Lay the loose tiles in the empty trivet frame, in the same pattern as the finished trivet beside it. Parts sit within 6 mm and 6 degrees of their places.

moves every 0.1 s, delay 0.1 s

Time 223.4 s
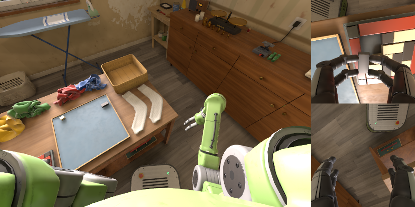C557 R563669319500600500400500492126t518426647i518574647m482574647r482426647e547630248 L352674256500600501410500457020t518519630i518483630m482482630r482519630e426633245

L493501473499488500500
L496500483499492500500
L499500492499496500500
hold
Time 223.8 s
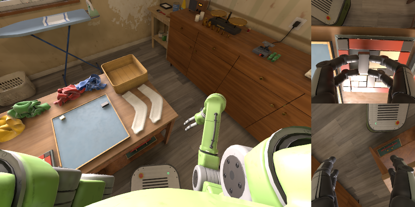C557 R563669319500600500400500492126t518426647i518574647m482574647r482426647e547630248 L349674246500600501417501444020t518519630i518483630m482482630r482519630e423633242

hold
hold
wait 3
L501501501
L502502502500501500500
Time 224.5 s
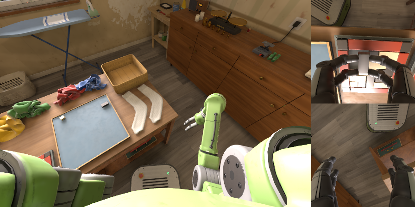C557 R563669319500600500400500492126t518426647i518574647m482574647r482426647e547630248 L349674246500600500418500443020t518519630i518483630m482482630r482519630e423633242

L501502501
L501502500
L501504500
L501507500
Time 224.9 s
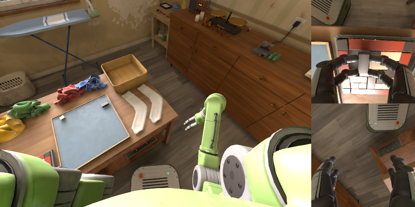C557 R563669319500600500400500492126t518426647i518574647m482574647r482426647e547630248 L350676247500600500417500444020t518519630i518483630m482482630r482519630e423634242

L500507499m500507497
L500506499
L500504498
L499501497t500497498i500506497m500506498r500492496
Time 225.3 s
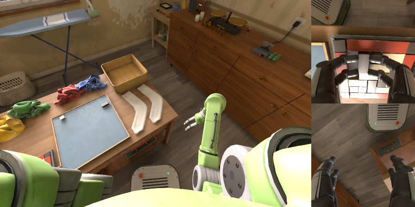C557 R563669319500600500400500492126t518426647i518574647m482574647r482426647e547630248 L350679247500600500417500444020t518519630i518483630m482482630r482519630e424635242

L499500498t500499499i500502499m500502499r500497498
Lt500501500i500499500m500499500r500501500
Lt500502500
Lt500503500i500497500m500497500r500503500
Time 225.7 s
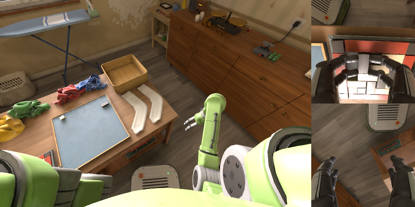C557 R563669319500600500400500492126t518426647i518574647m482574647r482426647e547630248 L349679246500600500417500444021t518520630i518483630m482482630r482519630e423635242

Lt500503500i500495500m500496500r500504500
Lm500496500
Lt500501500
Lt500500501
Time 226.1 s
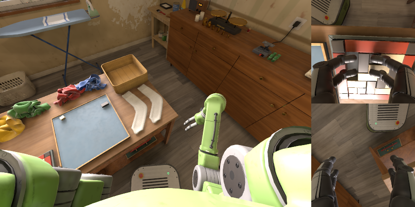C557 R563669319500600500400500492126t518426647i518574647m482574647r482426647e547630248 L349679246500600500417500444029t518523630i518478630m482478630r482523630e423635242

Lt500502501i500497500m500497500r500502500
L500494499
L501489501500501501500
L504488507500505501500
L509491515500509500500
